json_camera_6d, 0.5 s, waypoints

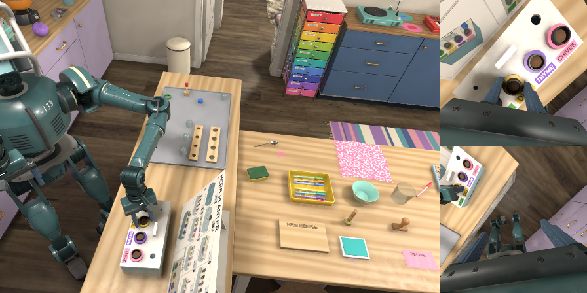R -540 125 802, -7 68 73, -67 51 -54, 110. L -274 266 1083, 1 81 59, -88 29 -38, 43. Base. Camera 1084, 7 -69 -72
{"right": {"position": [-0.540, 0.125, 0.802], "rotation": [0.743, 0.521, -0.420, -0.666, 0.510, -0.545], "gripper": 0.110}, "left": {"position": [-0.274, 0.266, 1.083], "rotation": [0.477, 0.511, -0.715, -0.879, 0.290, -0.379], "gripper": 0.043}, "base": [0.000, 0.000, 0.000]}

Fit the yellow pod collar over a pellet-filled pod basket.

{"right": {"position": [-0.540, 0.126, 0.803], "rotation": [0.743, 0.522, -0.420, -0.666, 0.510, -0.545], "gripper": 0.110}, "left": {"position": [-0.274, 0.266, 1.084], "rotation": [0.477, 0.510, -0.716, -0.879, 0.289, -0.379], "gripper": 0.057}, "base": [0.000, 0.000, 0.000]}
